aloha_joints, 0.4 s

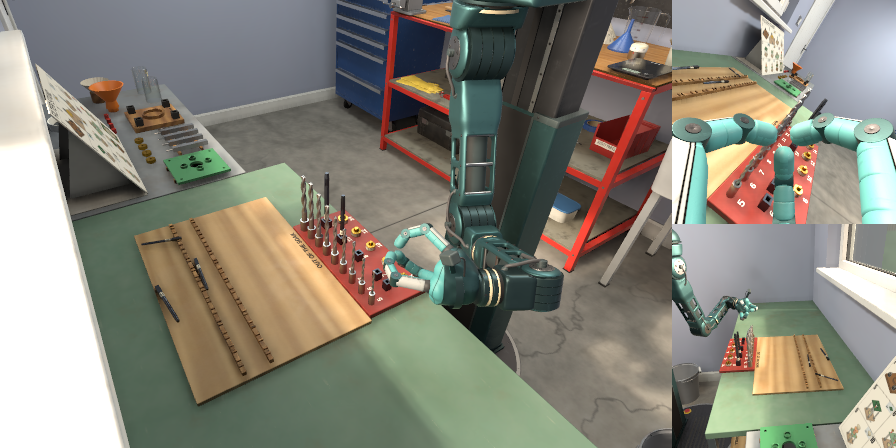R joints -65 14 97 -92 -96 158, 379 145 166, 33 -95 0, -95 -33 0, 15, tips 0 -16 137, 13 8 137, -14 8 137. Torso joints 550. Base. Camera 783 583 657, -44 -67 -60, -84 54 1
[-1.138, 0.252, 1.696, -1.607, -1.672, 2.760, 0.10, 0.000, -0.016, 0.137, 0.013, 0.008, 0.137, -0.014, 0.008, 0.137, 0.550, 0.000, 0.000, 0.000]

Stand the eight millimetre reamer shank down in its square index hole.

[-1.087, 0.281, 1.669, -1.539, -1.653, 2.762, 0.10, 0.000, -0.015, 0.136, 0.013, 0.007, 0.136, -0.013, 0.007, 0.136, 0.549, 0.000, 0.000, 0.000]
